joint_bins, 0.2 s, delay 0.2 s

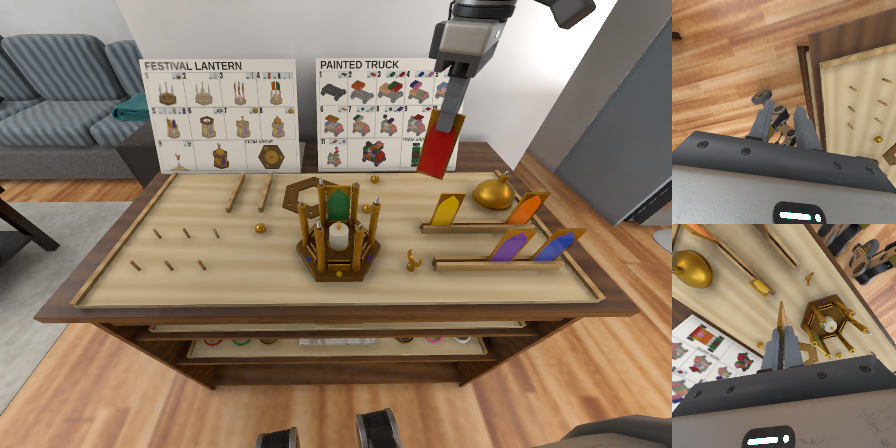R joints 121 45 -101 90 -69 101 -2, 455 -234 273, 0 0 -100, -73 68 0, 4. L joints 111 96 -90 119 -81 110 -101, 292 425 194, 0 0 -100, 81 -58 0, 30. Torso joints 354. Base. Head -9 46. Camera 120 -13 428, 69 -11 -72, -16 -99 0

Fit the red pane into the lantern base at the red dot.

129 107 122 123 136 116 172 14 128 128 128 128 128 128 128 69 128 128 128 128 128 128
